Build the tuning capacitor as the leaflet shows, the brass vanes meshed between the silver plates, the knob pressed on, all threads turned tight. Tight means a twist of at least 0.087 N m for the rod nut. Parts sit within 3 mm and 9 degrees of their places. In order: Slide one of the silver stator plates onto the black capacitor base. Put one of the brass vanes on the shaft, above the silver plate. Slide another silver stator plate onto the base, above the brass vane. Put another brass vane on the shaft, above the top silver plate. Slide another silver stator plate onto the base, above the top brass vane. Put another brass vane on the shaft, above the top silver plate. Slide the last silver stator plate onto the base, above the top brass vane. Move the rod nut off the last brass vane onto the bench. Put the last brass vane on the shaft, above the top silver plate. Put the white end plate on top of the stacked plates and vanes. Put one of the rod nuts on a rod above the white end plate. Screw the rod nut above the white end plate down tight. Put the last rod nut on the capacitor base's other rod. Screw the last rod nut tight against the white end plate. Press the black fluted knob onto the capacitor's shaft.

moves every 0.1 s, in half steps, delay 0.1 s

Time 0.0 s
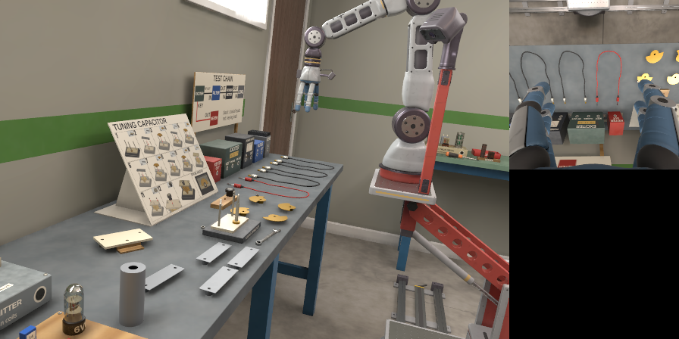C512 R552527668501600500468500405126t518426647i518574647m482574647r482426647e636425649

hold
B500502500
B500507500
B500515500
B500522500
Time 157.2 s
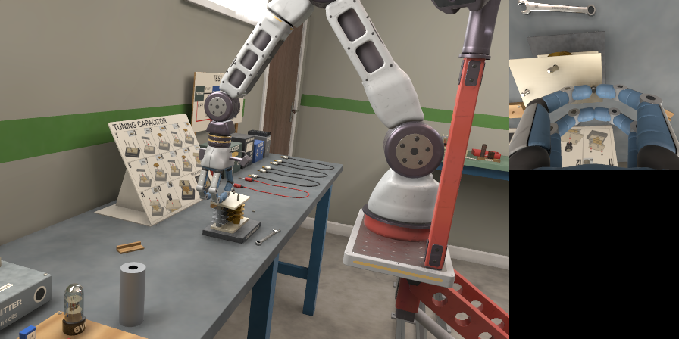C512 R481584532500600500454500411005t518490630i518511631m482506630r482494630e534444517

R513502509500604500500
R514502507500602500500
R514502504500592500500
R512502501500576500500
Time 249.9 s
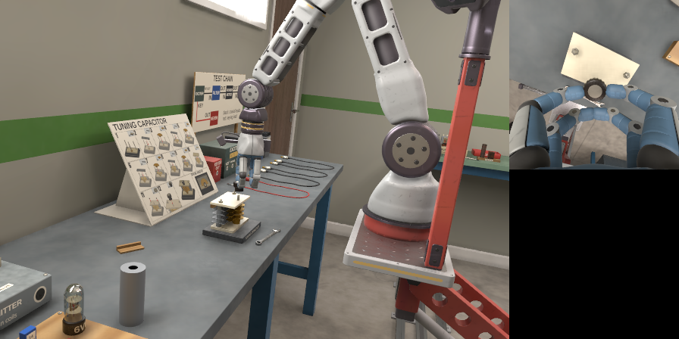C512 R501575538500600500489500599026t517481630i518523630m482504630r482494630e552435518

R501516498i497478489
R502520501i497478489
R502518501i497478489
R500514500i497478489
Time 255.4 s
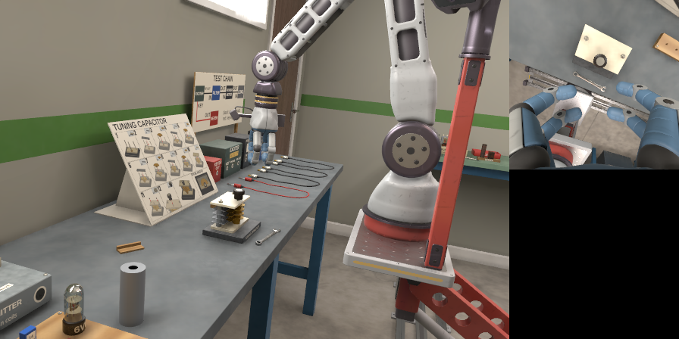C512 R508557536500600500490500599056t519468632i518540641m482528631r482472631e571428510

Rt500493511i500510502m500511512r500489512
Ri500505500
Rt500499502i500502500
Ri500499500
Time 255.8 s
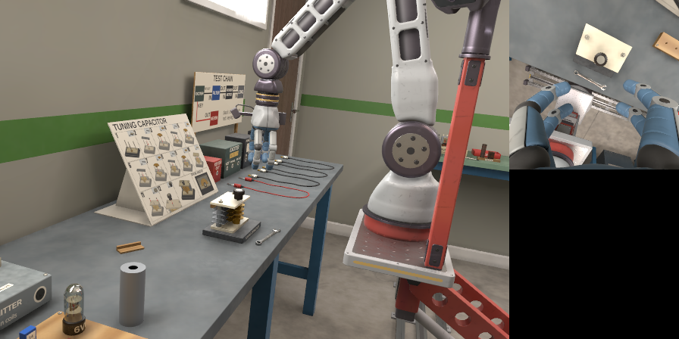C512 R508556536500600500490500599078t519458645i518552646m482543644r482457644e572427510

Ri500498501
Rt500499500i500497500
Ri500497500
Rt500499501i500497500
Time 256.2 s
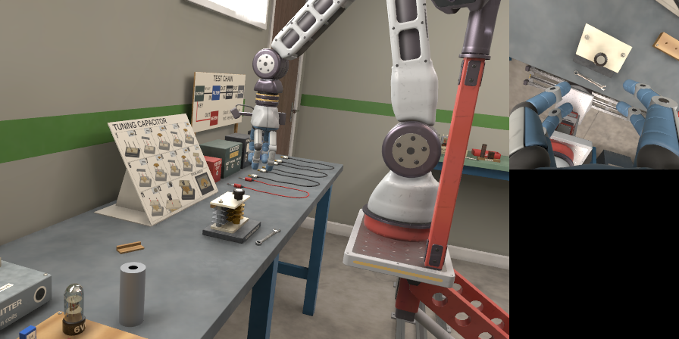C512 R508556536500600500490500599076t518458645i518551647m482543645r482457645e572427510

Ri500497500
Ri500497500
Ri500497500
Ri500497500
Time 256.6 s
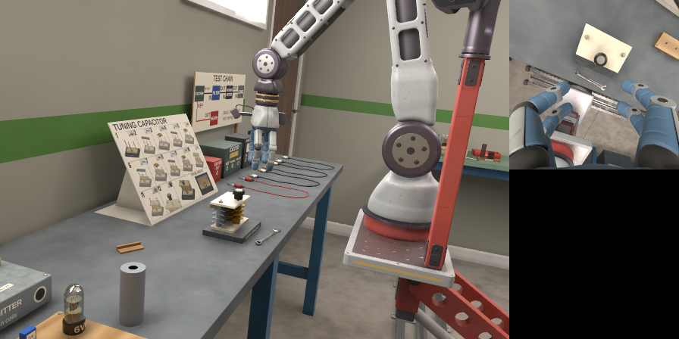C512 R508556536500600500490500599074t519457645i518547647m482543645r482457645e572427510

Ri500497499
Ri500497499
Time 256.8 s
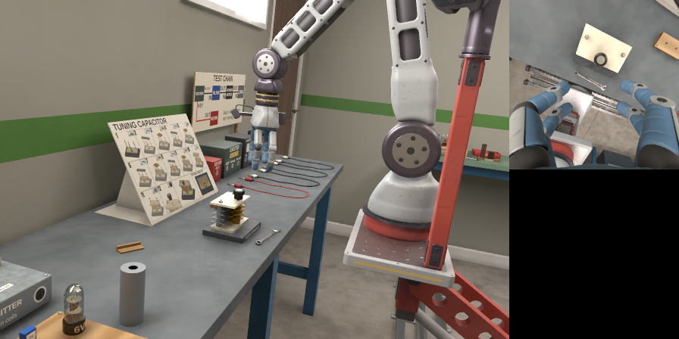C512 R508556536500600500490500599072t519457645i518546647m482543645r482457645e572427510

done
